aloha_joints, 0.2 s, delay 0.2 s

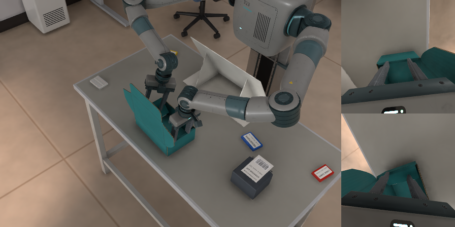R joints 87 29 -108 110 -114 78 29, 595 -136 81, 25 -11 -96, -81 53 -27, 64. L joints 85 27 -101 95 -92 70 -25, 612 75 90, -1 -14 -99, 100 -4 0, 65. Torso joints 766. Base. Camera 1270 761 1285, -44 -50 -75, -76 65 1
[1.490, 0.473, -1.763, 1.656, -1.604, 1.217, -0.430, 0.51, 1.524, 0.510, -1.879, 1.923, -1.996, 1.362, 0.514, 0.50, 0.766, 0.000, 0.000, 0.000]

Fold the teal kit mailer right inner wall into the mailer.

[1.470, 0.467, -1.777, 1.643, -1.620, 1.205, -0.435, 0.50, 1.546, 0.479, -1.979, 2.008, -2.183, 1.382, 0.440, 0.50, 0.764, 0.000, 0.000, 0.000]
